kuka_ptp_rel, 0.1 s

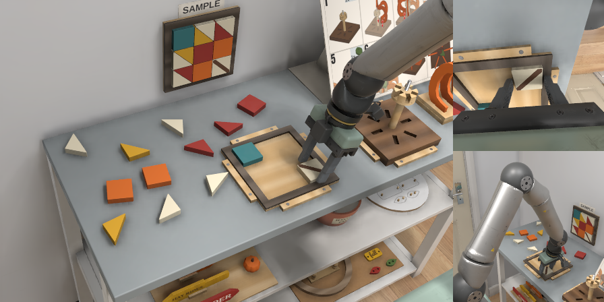R joints -1 26 3 123 31 33 67, 455 86 28, 0 30 -95, -100 1 1, 55. Torso joints 461. Camera -87 681 823, 58 -40 -70, -50 -86 8

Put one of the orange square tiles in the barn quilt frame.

PTP_REL {A1 -0.30, A2 -1.04, A3 -0.45, A4 -0.17, A5 -0.52, A6 1.13, A7 0.69}
